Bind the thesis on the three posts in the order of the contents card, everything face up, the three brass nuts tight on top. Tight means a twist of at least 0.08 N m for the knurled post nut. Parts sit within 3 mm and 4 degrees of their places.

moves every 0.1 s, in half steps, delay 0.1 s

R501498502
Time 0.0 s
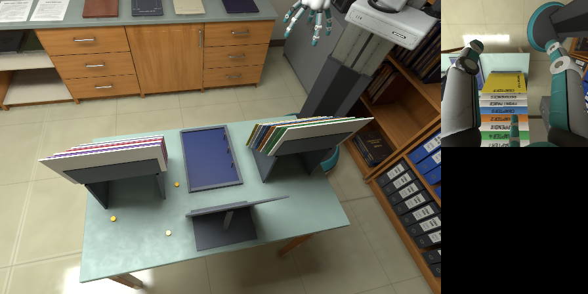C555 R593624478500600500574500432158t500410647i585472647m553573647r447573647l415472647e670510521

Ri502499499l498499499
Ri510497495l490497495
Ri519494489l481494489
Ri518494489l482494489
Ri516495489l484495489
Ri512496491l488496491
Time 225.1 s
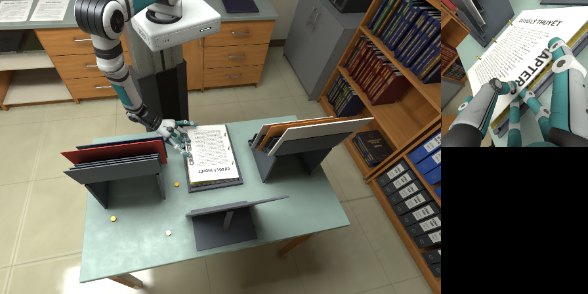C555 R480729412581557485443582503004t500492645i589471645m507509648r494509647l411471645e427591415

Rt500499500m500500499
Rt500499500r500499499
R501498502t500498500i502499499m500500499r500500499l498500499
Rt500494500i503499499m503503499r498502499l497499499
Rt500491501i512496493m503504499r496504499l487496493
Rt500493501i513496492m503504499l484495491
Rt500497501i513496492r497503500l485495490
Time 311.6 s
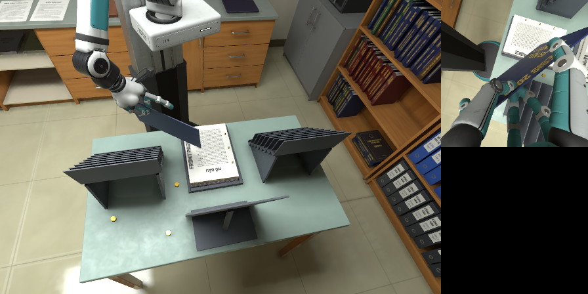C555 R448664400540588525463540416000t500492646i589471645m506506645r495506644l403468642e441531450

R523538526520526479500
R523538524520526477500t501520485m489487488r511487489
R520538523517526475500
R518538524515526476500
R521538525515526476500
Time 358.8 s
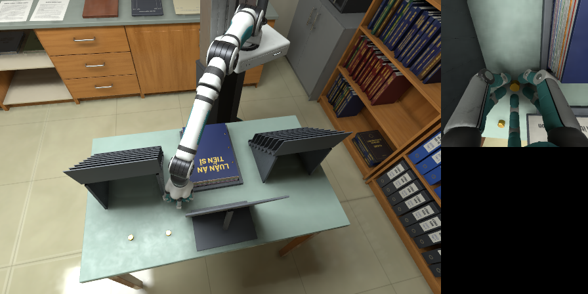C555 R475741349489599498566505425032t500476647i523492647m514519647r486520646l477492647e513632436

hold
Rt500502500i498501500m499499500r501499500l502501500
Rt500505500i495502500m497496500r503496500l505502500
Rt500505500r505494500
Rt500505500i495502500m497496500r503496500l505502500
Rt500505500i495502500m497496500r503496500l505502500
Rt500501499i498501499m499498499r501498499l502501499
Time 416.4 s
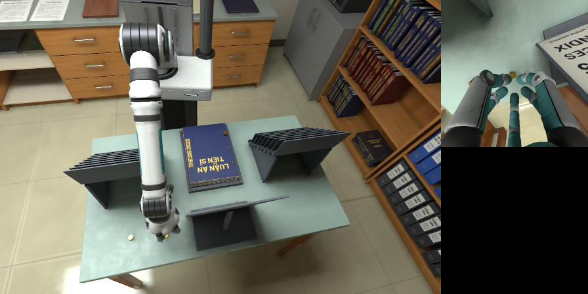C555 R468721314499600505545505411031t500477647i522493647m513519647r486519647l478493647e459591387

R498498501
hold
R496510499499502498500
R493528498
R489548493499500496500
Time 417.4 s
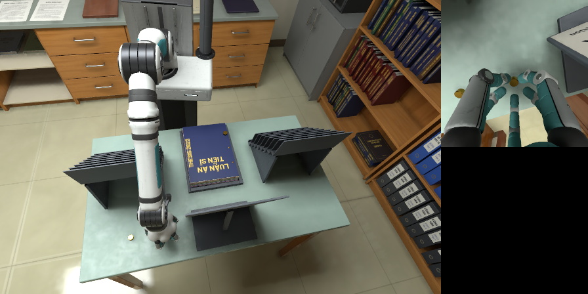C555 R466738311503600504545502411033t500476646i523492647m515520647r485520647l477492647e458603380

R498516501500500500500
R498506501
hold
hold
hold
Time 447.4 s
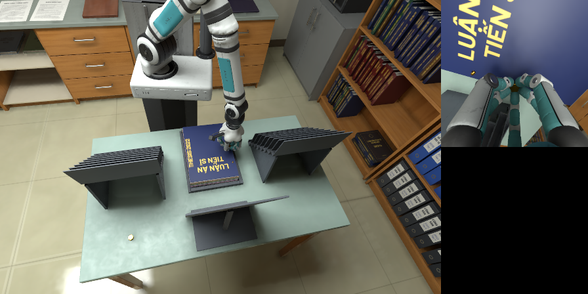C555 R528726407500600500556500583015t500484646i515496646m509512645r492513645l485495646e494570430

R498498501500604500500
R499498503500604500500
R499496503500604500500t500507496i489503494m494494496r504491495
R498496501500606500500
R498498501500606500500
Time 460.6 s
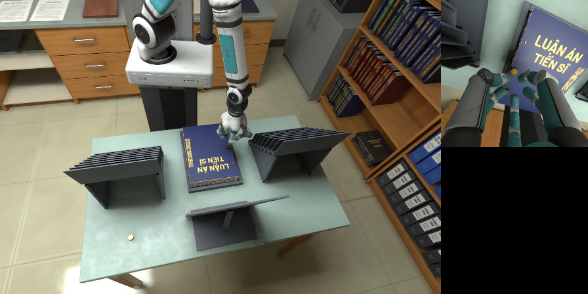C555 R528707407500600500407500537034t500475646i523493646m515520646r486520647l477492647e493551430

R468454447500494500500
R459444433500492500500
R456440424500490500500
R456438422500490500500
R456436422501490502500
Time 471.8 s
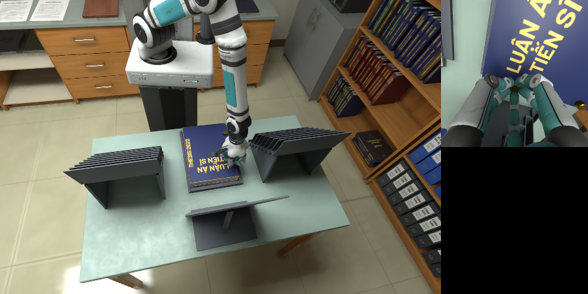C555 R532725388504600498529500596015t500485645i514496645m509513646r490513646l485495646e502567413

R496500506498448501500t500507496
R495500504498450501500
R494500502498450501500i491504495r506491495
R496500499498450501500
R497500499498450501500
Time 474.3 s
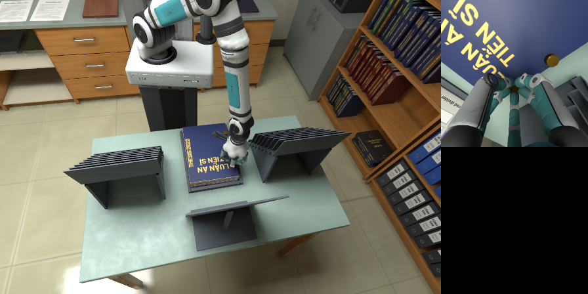C555 R532726388500600500600500503015t500485645i514495645m509512645r490513646l485495646e503568413

R499498503500604500500
R499498503499604498500
R498498501499606498500
R498498501502606499500
R498498501502606499500
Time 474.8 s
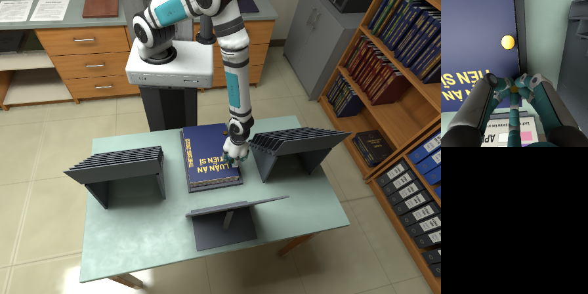C555 R532726388500600500550500413015t500485645i514495645m509512645r490513646l485495646e503569413

R498498501500606500500
R498498501500604500500
R498498501499604498500
R498498501499606498500
R498498501500606500500
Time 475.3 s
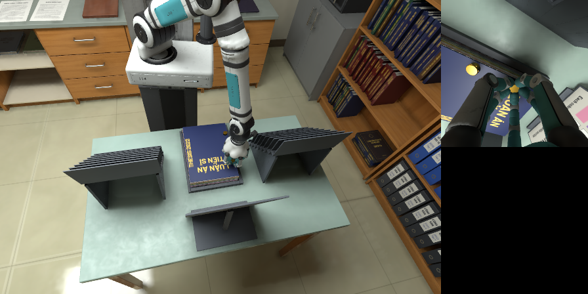C555 R532726388500600500455500411015t500485645i514495645m509512645r490513646l485495646e503569413

R498498501500606500500
R499498503499606498500
R497498503499606498500
R496498501500604500500
R499496503500594500500
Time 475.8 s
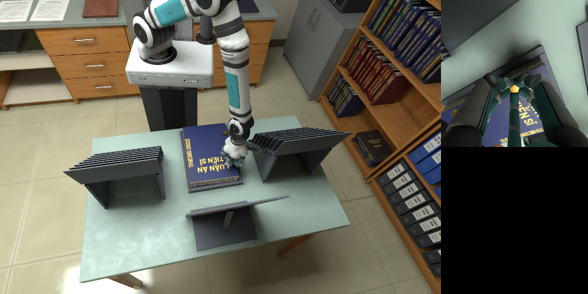C555 R532726388500600500401500488015t500485645i514495645m509512645r490513646l485495646e503569413

R499492503500558500500
R497488503
hold
hold
hold
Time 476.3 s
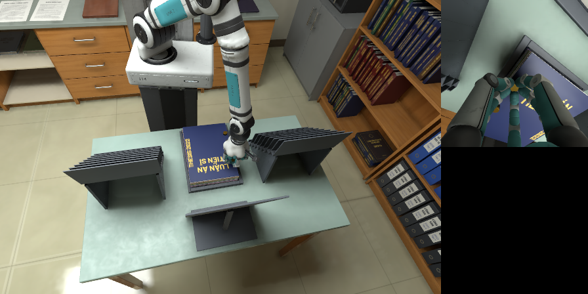C555 R532725388500600500401500513012t500487644i513497644m508511645r491512646l486495645e502568413

Rt500499501i497500499m498498499r503497498l504501498
R498498501t500500501i496501498m498497498r503497498l504501498
R498494501500498500500t500501500i494501497m497496497r504496497l505502497
R500488500499494498500
R501480502499484498500t500501500i496501498m498498499r502498498l503501498
R499474503500470500500t500501500i496501498m498497499r503497498l504502498
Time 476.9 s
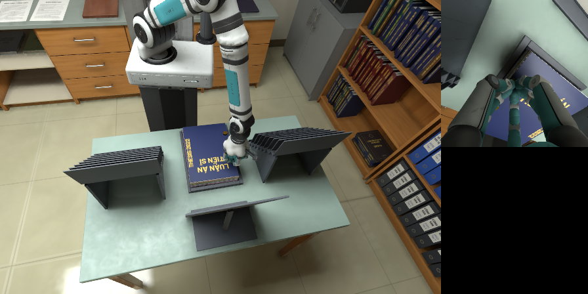C555 R532722388501600500400501508006t500489643i511497644m506509643r493509643l489496644e501566415

R497474503500452500500t500503499i494502497m497495498r504496497l506502497
R498484501500464500500t500496503i503499503m503503503r498503503l497499503
R498494501500486500500t500497502i502499501m502503502r499502502l498500501
Rt500496502i503499502m503504503r498504503l497499502
Rt500498501i501500501m501501501r499501501l499500501
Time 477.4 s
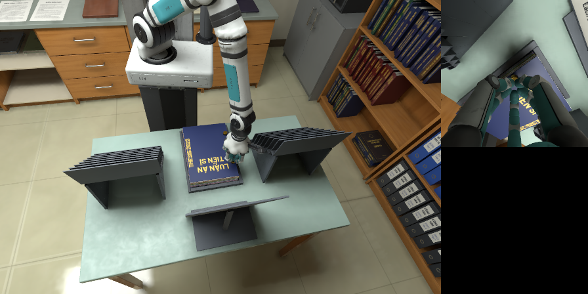C555 R532719388501600500401501484011t500486646i513496645m508511646r492511646l487496646e500563416

R499498503500484500500t500496501i504499501m502503501r497504501l496499501
R499498503500442500500t500493500i507498500m504505500r496506500l494498500
R498498501500408500500t500492500i507497500m505506500r496507500l493498500
R496498501498396501500r497505500
R496498501497394499500
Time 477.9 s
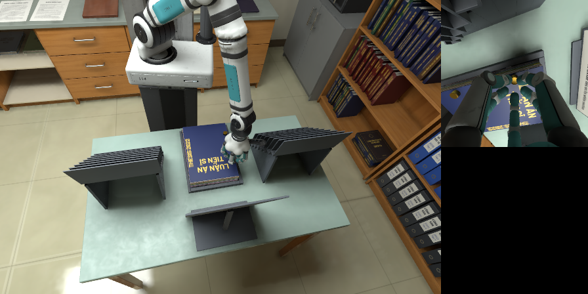C555 R532719388500600500420500441026t500478646i520493646m512517646r488517646l480494646e500563416

R499498503500394500500
R499498503500394500500
R499498503500394500500
R498500501500394500500
R498502501500394500500
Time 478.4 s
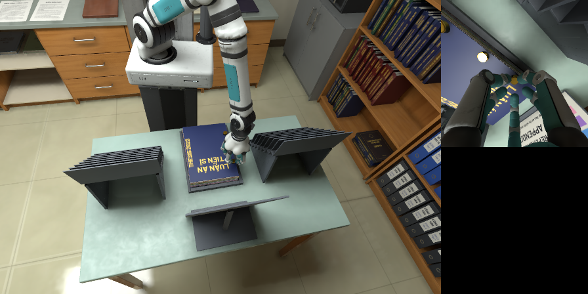C555 R532719388500600500516500401030t500477647i521493646m514518646r487519646l479493647e500564416

R496506501498394501500
R499506503498394501500
R499506503500394500500
R499506503500394500500
R496506501500394500500
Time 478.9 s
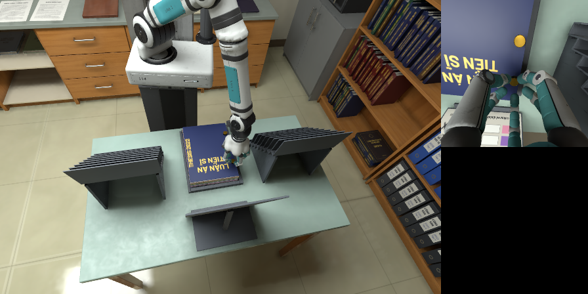C555 R532721388500600500587500450030t500477647i521493646m514518646r487519646l479493647e501565415

R496504501500392500500
R498504501500394500500
R499506503500394500500
R499506503498394501500
R499506503497394499500
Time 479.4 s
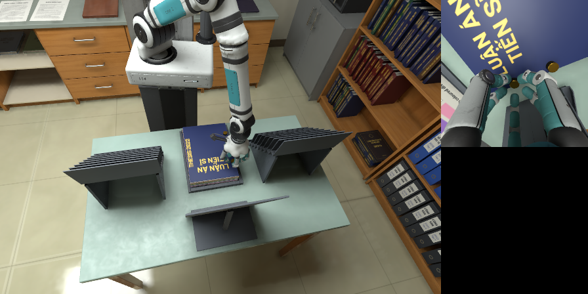C555 R532723388500600501589500546030t500477647i521493646m514518646r487519646l479493647e501566414

R497506503499394498500
R496506501500394500500
R498504501500394500500
R499506503500394500500
R497506503500392500500
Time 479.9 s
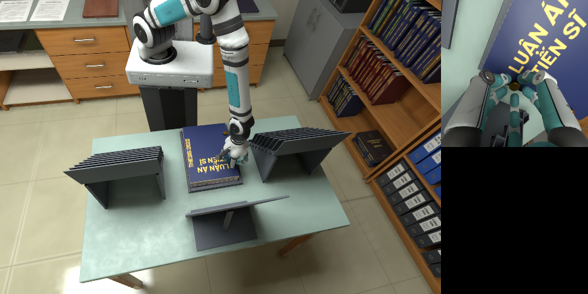C555 R532725388500600500501500600030t500477647i521493646m514518646r487519646l479493647e502568413

R497504503500392500500
R498500501500410500500t500503500i498501500m498499500r501498500l503501500
R498498501499452498500t500505500i496502500m497497500r502496500l505501500
R498498501499486498500t500505500i496502500
Rt500505500i495502500m497496500r503496500l505502500
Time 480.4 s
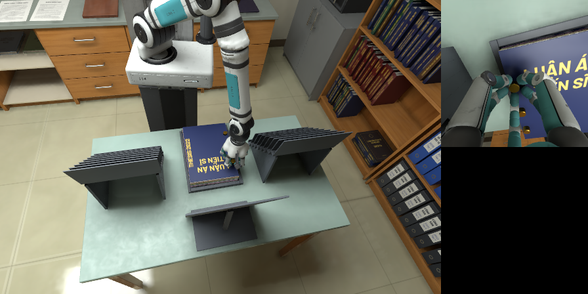C555 R531726388500600500442500582023t500481647i519494647m512516646r488516647l482494647e503569413

Rt500504500i495501500m497496500r503496500l504501500
Rt500501500i499500500m500499500r501499500l501501500
R497498503t500503498i496501497m498497497r503497497l506502496
Rt500505497i494502496m496495496r504494496l508503495
Rt500505497i493502496m496495496r504494496l508502495
Ri494502497r503495497
hold
Rm497496498
hold
R499496503500516500500
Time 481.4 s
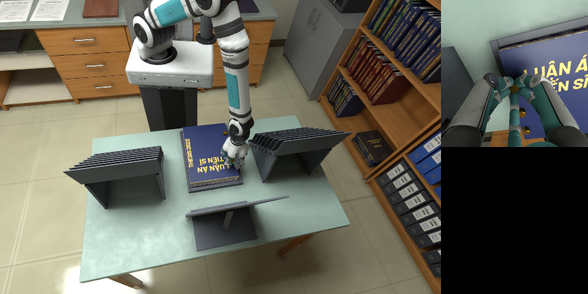C555 R532726388500600500443500582016t500484646i515495646m509513645r491513646l485495646e503569413

R499496503500556500500
R498496501500590500500
R498498501500602500500
R498498501500604500500t500507496i492503495m496494496r504494496l510502495
R499496503500604500500i491504495m495493495r504492495l511502494
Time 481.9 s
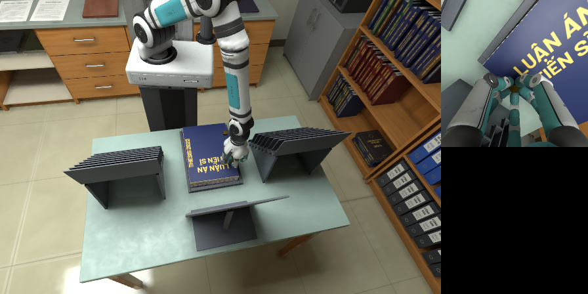C555 R532726388500600500515500599016t500484646i515495645m510513645r491513645l485495646e503569413

R497496503500604500500t500507496
R498496501500604500500
R498496501500604500500m495494496l512502494
R498496501500604500500
R499496503500604500500
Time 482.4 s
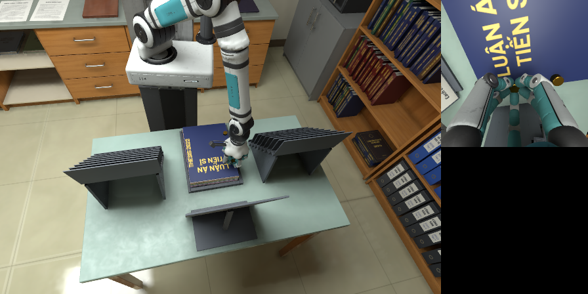C555 R532726388500600500590500544015t500485645i515496645m509513645r491513645l485495646e503569413

R499496503500604500500
R496496501500604500500
R496496501500606500500
R496496501500606500500
R499496503500604500500
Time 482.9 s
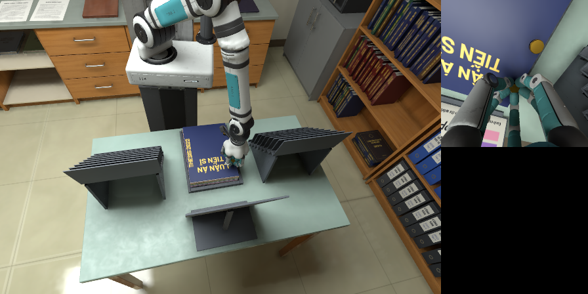C555 R532726388500600500586500450015t500485645i515496646m510513645r491513645l485495646e503569413

R499496503500604500500
R496496501500604500500
R496496501500604500500
R496496501500604500500
R496496501499604498500
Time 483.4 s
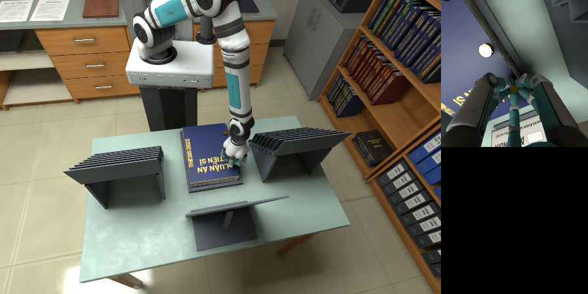C555 R532726388499600500508500400015t500485645i515496646m510513645r491513645l485495646e503569413

R497496503499604498500
R497496503500606500500
R498496501500606500500
R496496501500604500500
R497496503500604500500t500505497i493502496m496495496r503495497l508501495
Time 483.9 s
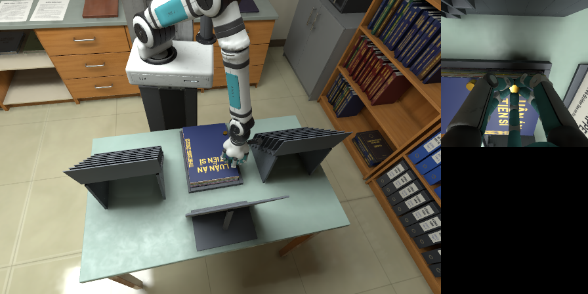C555 R532726388500600500422500438015t500484646i515495646m510513645r491512645l485495646e503569413

R497496503500604500500t500502499i498501499m499498499r501498499l503501499
R497496503500602500500t500499500i500501500m500501500r500501500l499500500
R499496503499542498500i501500500m500501500r499501500
R498498501499460498500m500501500
R498498501500410500500t500499500i501500500m501501500r499501500l499499500
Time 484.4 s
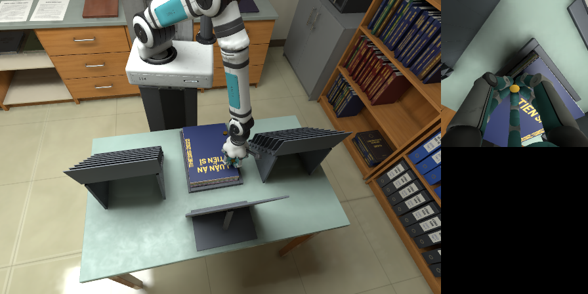C555 R532726388500600500402500480019t500483646i517495646m510514645r490514645l484495646e503569413

R499498503500396500500t500498500i502499500m502502500r498502500l498499500
R499498503500394500500t500498500m501501500l497499500
R498498501500396500500t500498500i502499500m501501500r499501500
R498498501500396500500t500498500i502499500m501501501r499501501l497499500
R496498501500396500500m501502501r499502501
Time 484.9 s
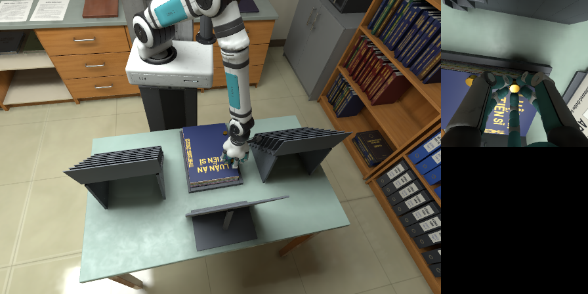C555 R532726388500600500453500412023t500480646i519494646m512515645r488516645l481494646e503569413

R499498503500396500500i502500500
R499498503499396498500
R499498503499396498500t500499500
R498498501500396500500
R498498501500396500500m500501500
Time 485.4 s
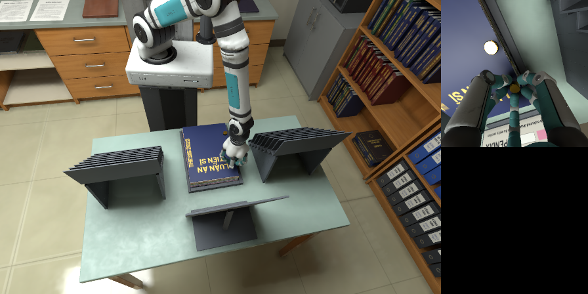C555 R532726388500600500555500416027t500478646i521494646m513517646r488517646l479493646e503569413

R498498501500396500500
R497498503500396500500
R499498503500396500500
R499498503500396500500
R498498501498396501500
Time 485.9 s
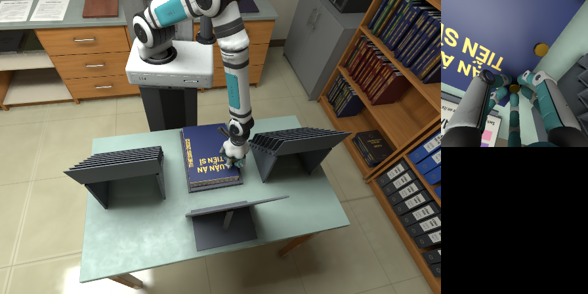C555 R532726388500600501599500488027t500478646i521494646m512518646r488517646l479493646e503569413

R498498501497396499500
R499498503499396498500
R497498503500396500500
R496498501500396500500
R498498501500396500500
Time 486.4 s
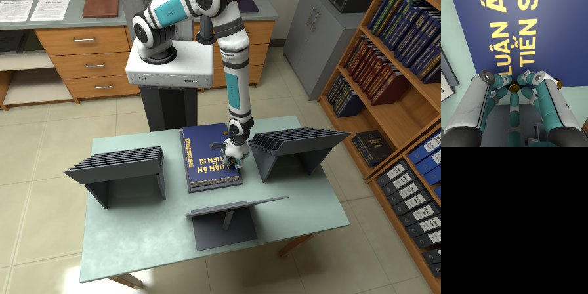C555 R531726388500600500558500582027t500478646i521494646m512518646r488517646l479493646e503569413

R499498503500396500500
R499498503500394500500
R499498503500396500500t500502500i498500500m499498500r501498500l502501500
R498498501500396500500t500504500i496501500m498496500r502497500l504502500
R498498501499406498500r502497500
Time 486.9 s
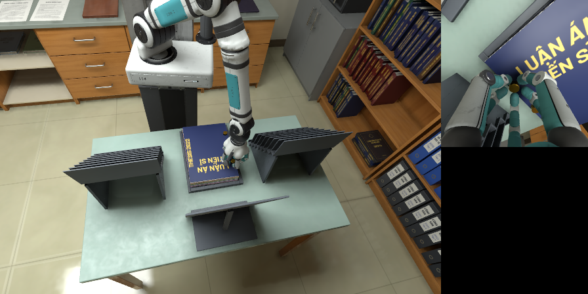C555 R532726388500600501465499594024t500480646i519494646m512516646r488516646l481494646e503569413

R498498501499444498500t500504500i496501500m497496500r503496500l504501500
R497496503500480500500t500504500i496501500m497497500l504501500
Rt500499500i499500499m499499499r501499499l502500499
R499498503t500502498i495502497m497496497r503496497l506502497
R498498501500510500500t500505497i493503495m496494495r504494495l508503495
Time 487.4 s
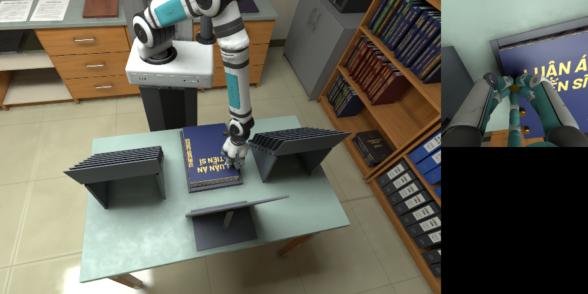C555 R531726388500600501442499582018t500482646i516495646m510513646r490513646l484494647e503569413

R498498501498548501500r504495497l507503496
R498498501497586499500t500504498i494502497
R499496503499602498500t500504498i494502497r503495497l508501496
R498496501500604500500t500505497i493502496m495494496r504493496l509501495
R498498501500604500500t500506497i491503495m494493495r504492495l510502494
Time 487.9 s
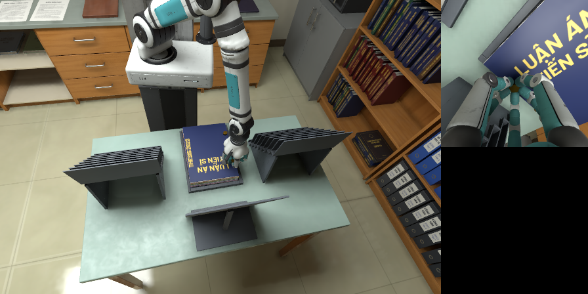C555 R532726388500600500511500599015t500484645i515495645m509512645r491513645l485496646e503569413

R498496501500604500500l511502494
R496496501500604500500
R496496501500604500500
R497496503500604500500m494492495
R497496503500606500500
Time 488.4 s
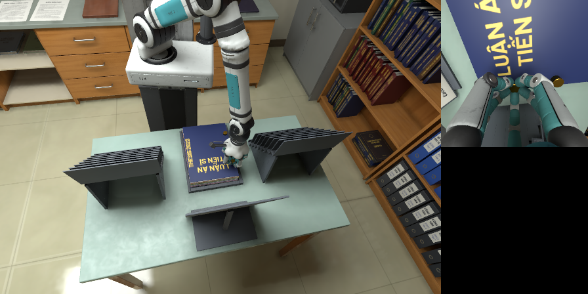C555 R532726388500600500588500547015t500484645i515495645m509512645r491513645l485496646e503569413

R496496501500606500500
R496496501500604500500
R497496503500604500500
R497496503500604500500
R496496501500604500500
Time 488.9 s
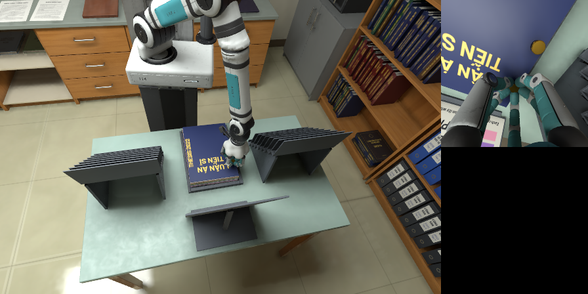C555 R532726388500600500588500453015t500484645i515495645m509512645r491513645l485496646e503569413

R497496503500604500500
R497498503500604500500
R497496503500604500500
R497496503500604500500
R497498503500604500500t500506497i492504496l511501495
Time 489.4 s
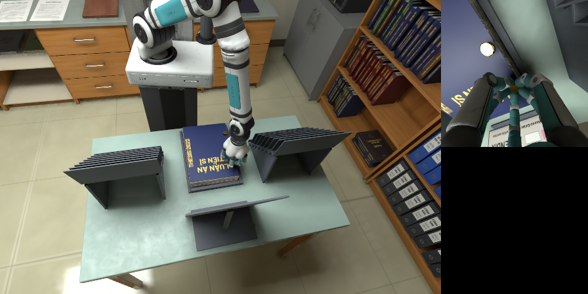C555 R532726388500600500511500401015t500484645i515495645m509512645r491513645l485496646e503569413

R497496503499604498500
R497496503499604498500
R499498503500604500500
R499498503500604500500
R499496503500604500500t500505497i492503496m495494496r503493497l509501495
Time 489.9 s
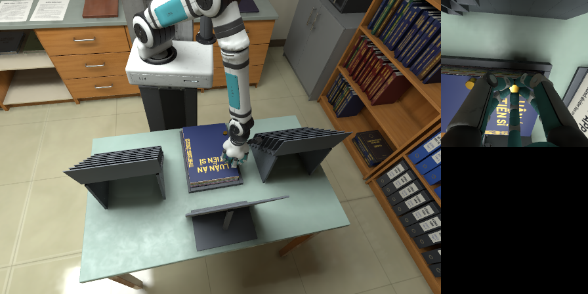C555 R532727388500600500424500435015t500484645i515495646m509512645r491512645l485495646e503569413

R499496503500606500500t500502499i497501499m498497499r501497499l504501498
R498498501500606500500t500499500i501500500m501500500r500500499l499500500
R498498501500558500500r500500499
R499498503500474500500t500499500m500501500r499501500
R499498503500416500500i501500500m500501500r499501500l500499500
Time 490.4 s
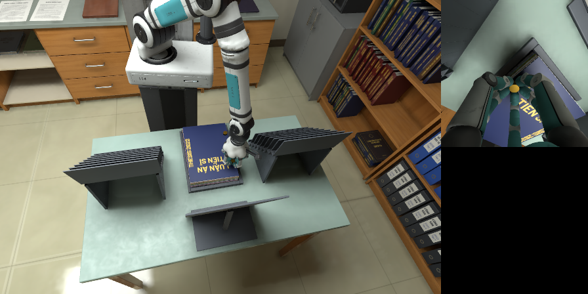C555 R532726388500600500400500491018t500483646i517495646m511513646r491514645l484495646e503569413

R498498501499398498500t500498500i502499500m501502500r499502500l498499500
R498498501499396498500
R497498503500396500500
R497498503500394500500t500499500i502499500m501501500r499501500l497499500
R498498501500396500500t500498500m501502500r498502501
